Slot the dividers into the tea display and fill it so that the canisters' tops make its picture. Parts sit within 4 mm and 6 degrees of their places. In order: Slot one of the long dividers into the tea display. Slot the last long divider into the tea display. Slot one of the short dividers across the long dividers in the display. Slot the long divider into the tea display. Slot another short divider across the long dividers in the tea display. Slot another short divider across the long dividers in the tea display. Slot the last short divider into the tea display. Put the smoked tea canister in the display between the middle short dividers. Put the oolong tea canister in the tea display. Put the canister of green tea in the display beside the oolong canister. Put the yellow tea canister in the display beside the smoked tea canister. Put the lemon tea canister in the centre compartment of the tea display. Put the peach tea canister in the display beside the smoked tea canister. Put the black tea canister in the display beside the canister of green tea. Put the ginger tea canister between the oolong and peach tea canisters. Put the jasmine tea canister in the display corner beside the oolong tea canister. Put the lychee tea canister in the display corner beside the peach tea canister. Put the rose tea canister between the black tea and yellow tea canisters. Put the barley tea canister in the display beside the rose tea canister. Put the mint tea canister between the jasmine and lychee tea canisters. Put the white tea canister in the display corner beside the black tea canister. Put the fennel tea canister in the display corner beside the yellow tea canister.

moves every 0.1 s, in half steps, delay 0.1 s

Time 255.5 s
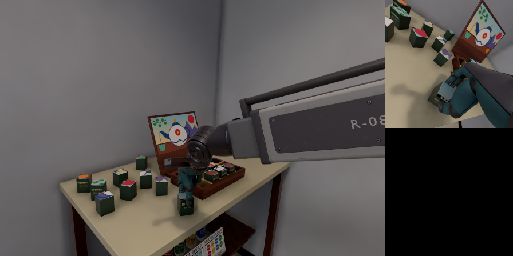C513 R501590397500600500473500596037t515516622i524568623m506569623r492529571l483530563e529531355

R502478501m500495499r500499496l501500497
R500456503t501512498r500499496
R504438508i499493499r500500496
R512430534500494500500l500501499
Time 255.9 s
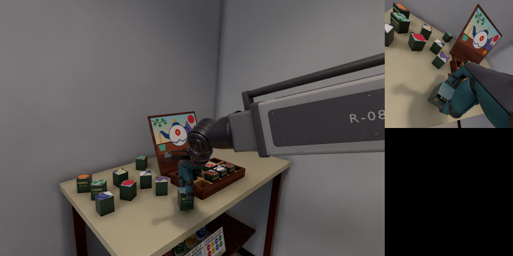C513 R501583397500600500473500596037t515516622i524568623m506569623r492528567l484530559e530527355

R519434564503486500500r500500497l500501499
R526450592504480498500t501511498r499500497l500501499
R531466605506478499500
R532478611506478499500
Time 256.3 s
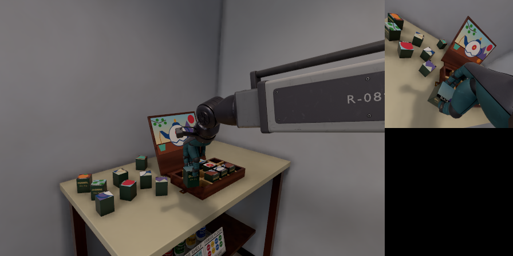C513 R506571411501600502463499593037t515516622i524568623m506569623r492528565l483531557e534517364

R534482612506476499500
R534486612506476499500
R533488609506478499500
R533490609507478498500
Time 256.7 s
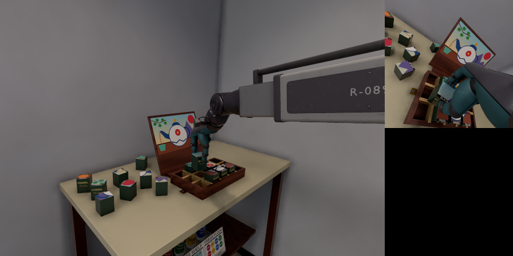C513 R513568435501600506448496585037t515516622i524568623m506569623r492528565l483531557e541515386

R534490608507476500500
R535494611507476500500
R534498608507478500500
R528512593506480499500
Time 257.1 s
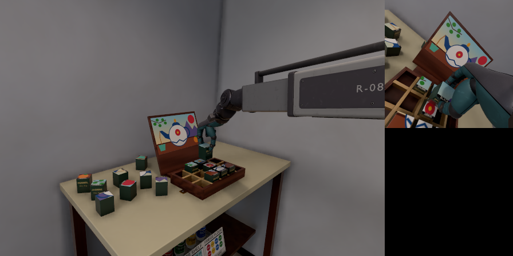C513 R520566458501599510434493575037t515516622i524568623m506569623r492528565l483531557e549515408

R522526571504484501500
R515538541
R506542515
R500532500
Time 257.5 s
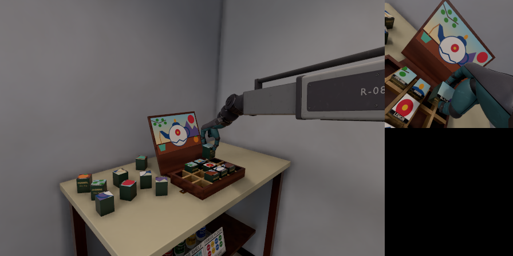C513 R524572470500599512428492569037t515516622i524568623m506569623r492528565l483531557e554520424

R498518499
R500508500
R500504500
hold
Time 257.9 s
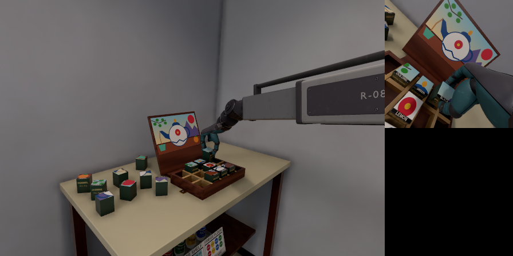C513 R524576470500599512428491569037t515516622i524568623m506569623r492528565l483531557e554524424

R502502501
R502500501
hold
hold
hold
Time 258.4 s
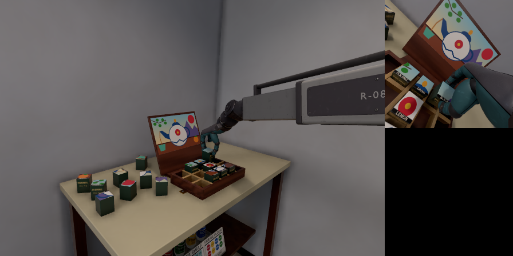C513 R524576470500599512428491569037t515516622i524568623m506569623r492528565l483531557e554524424

hold
R502500501t500511498r500501498
R502504501502502501500
R503508502503504502500
R503510502502504501500
R502508504
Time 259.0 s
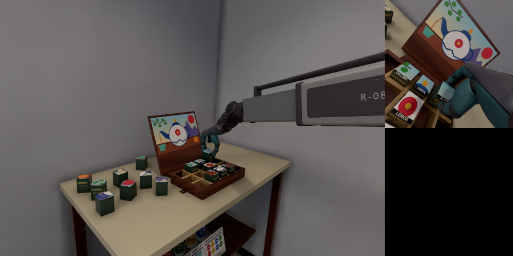C513 R524578470499599514429490570037t514516622i524568623m506569623r492529564l483531556e554525423

R502506501500502500500
R500504497
R501506496
R501508498
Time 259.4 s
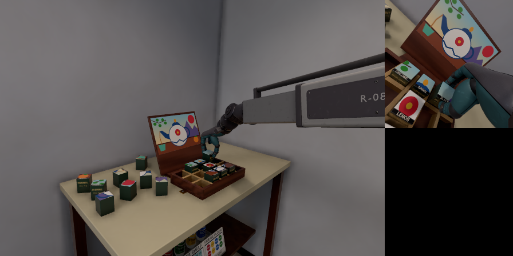C513 R524579470499599514430490571037t514516622i524568623m506569623r492529564l483531556e554527423

R502510504
R501510508496500499500
R501510508490500500500
R500508507488500499500
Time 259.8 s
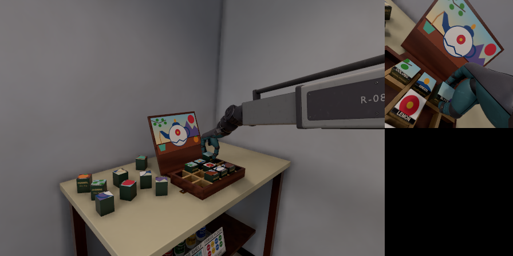C513 R524581471500599512430491571037t514516622i524568623m506569623r492529564l483531556e554528424

R500508507490500500500
R500510507490500500500
R501510506490500500500
R502510504493500500500
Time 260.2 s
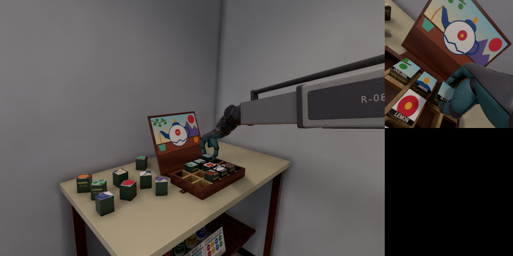C513 R524583472500600504430497572037t514516622i524568623m506569623r492529564l483531556e553529429

R500510503
R502512501
R502512501
R502508501
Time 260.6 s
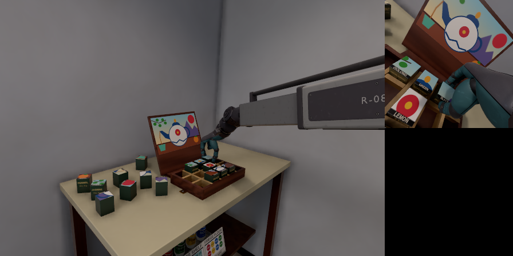C513 R524586472500600502430499572037t514516622i524568623m506569623r492529564l483531556e553531431

hold
hold
Rt501507499i499496499m500496499r500500499
Rt500502500i500499500m500499500r500500499
Rt500499500i500501500m500501500r499500500l499500500
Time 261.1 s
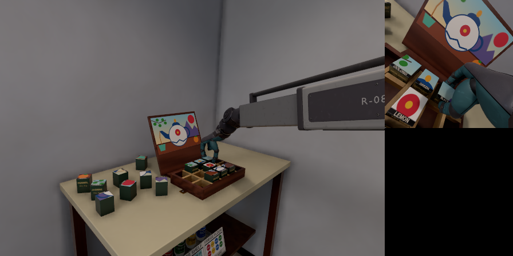C513 R524587472500600502430499572037t514516622i524568623m506569623r492529564l483531556e553531431

Rr499500500l499500500
Rt500499500i500501500m500501500r500500499l501500500
Rt500499500i500501500m500501500r501500500l501500500
Rt500496500i500504500m500504500
Rt500494500i500509500m500510500r500500503l500501504
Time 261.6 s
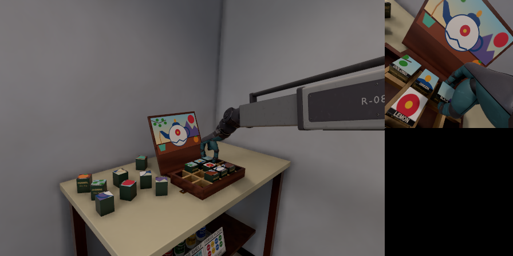C513 R524587472500600502430499572041t514514622i524570623m506570623r492529564l483531556e553531431

Rt500493500i500514500m500513500l500500508
Rt500492500i500514500m500513500r499501509l500501510
Rt500495500r499501507l500500506
Rt501498500l500500506
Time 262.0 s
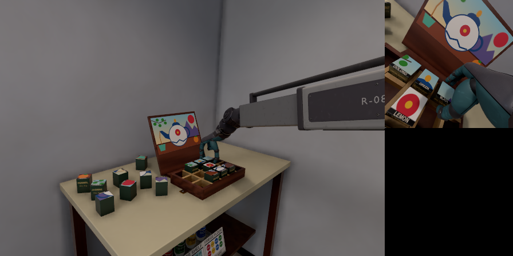C513 R524587472500600502430499572062t514506622i524583624m506583623r492529569l482531562e553531431

Rt501501500r500501503l500500504
Rt500503500r500501503l500501504
R500496500t500503500r500501503
R500494500t500503500l500501502
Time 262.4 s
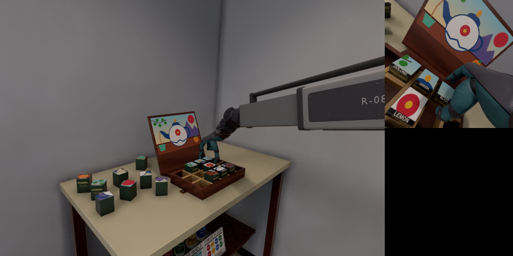C513 R524587472500600502430499572066t515505622i524587623m506587623r492531576l482531568e553531431

R500490500l500501502
R502480501
R496470499499496502500
R480466487499488502500
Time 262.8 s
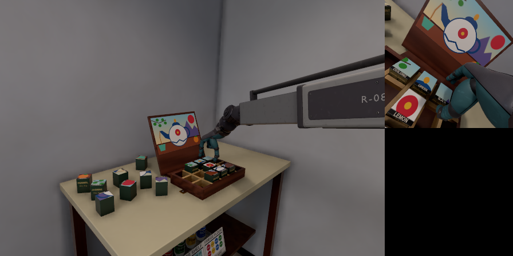C513 R524583472500600502430499571064t515508622i524587623m506587623r492531578l481532570e553529430

R459470475500480500500
R439478462500470500500
R426488455498464499500
R423494453497460500500
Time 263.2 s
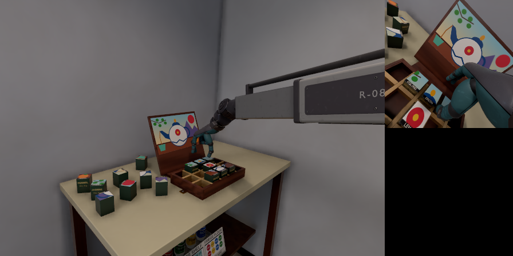C513 R514578466500600502419499559064t515508622i524587623m506587623r492531578l481532570e549524429

R423496453499460502500
R421496452499460502500
R423496453499462502500
R423496453499460502500
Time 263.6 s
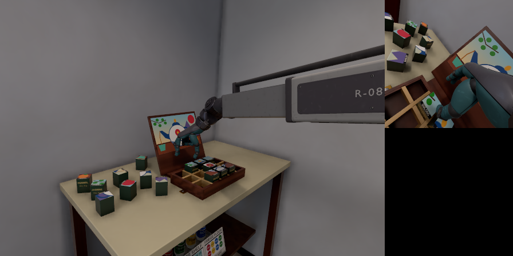C513 R498577456500600501406500533064t515508622i524587623m506587623r492531578l481532570e537523427

R424498451499460502500
R424498451499460502500
R423498453498462499500
R423500453498462499500
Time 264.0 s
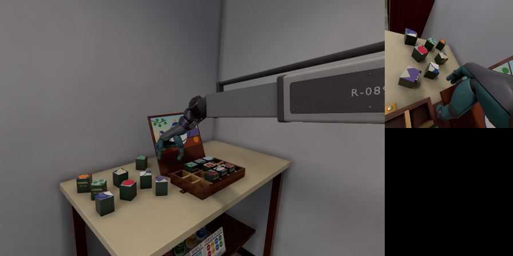C513 R481577445500600501400500505064t515508622i524587623m506587623r492531578l481532570e523523426

R426502455499462502500
R434502458499466502500
R446504465499472502500
R464514478499480502500
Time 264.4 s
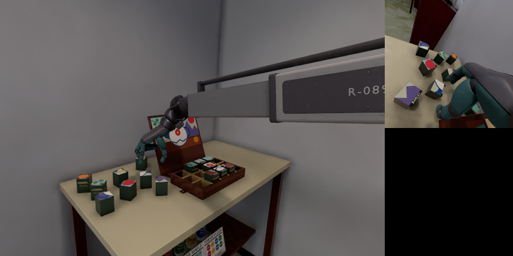C513 R466577436500600501402500480064t515508622i524587623m506587623r492531578l481532570e508523425

R480520487499488502500
R492514497
R500506500500500500500
R502502501
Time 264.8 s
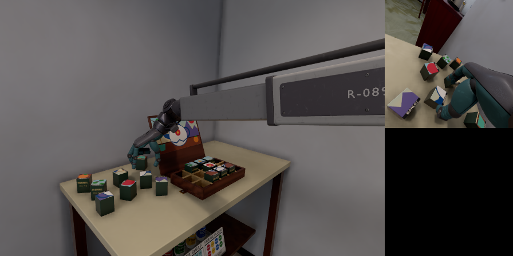C513 R462580434500600500404500472064t515508622i524587623m506587623r492531578l481532570e502526424

hold
hold
R502508501i500503500m500499500
R500520503t500504500i500499500m500496500
R500528503t500505500m500495500
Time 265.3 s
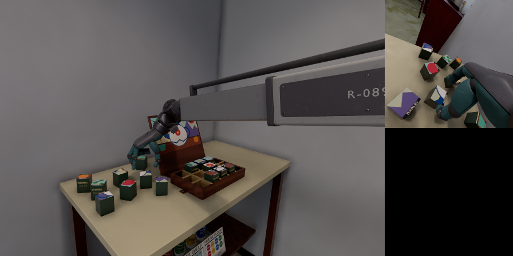C513 R462581433500600500404500472064t515508622i524588623m506587623r492531578l481532570e502527424

R500528503i500497500m500495500
R502526501t500503500i500497500m500495500
R502522501i500497500m500494500
R502516501i500496500m500494500
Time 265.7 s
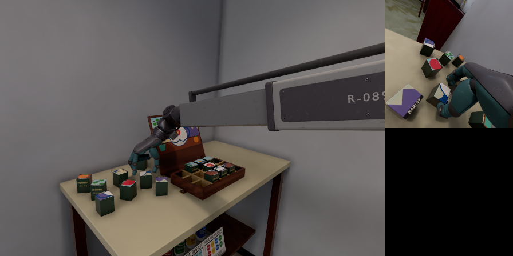C513 R462587434500600500404500472056t515512622i524585623m506581623r492531578l481532570e501532425

R502510501t500502500m500494500
Rt500503500i500497500m500494500
Rt500503500i500497500m500494500
Rt500503500i500496500m500494500
